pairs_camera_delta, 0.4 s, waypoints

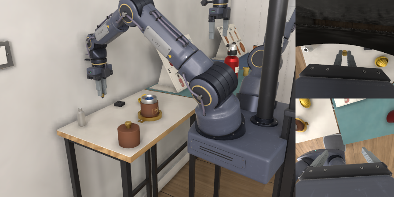R 326 -293 1200, 4 94 34, 69 -27 68, 110. L -202 -26 1152, 4 94 33, 58 -29 76, 15. Base. Camera 1277, -4 -94 -34

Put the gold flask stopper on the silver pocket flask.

R: position x=+0 y=+0 z=+0 rotation rx=+0.1 ry=+0.0 rz=+0.0 | L: position x=-52 y=+19 z=-79 rotation rx=+0.1 ry=+0.1 rz=+0.0 grip=-15 | base forward=+0 left=+0 turn_left=+0.0
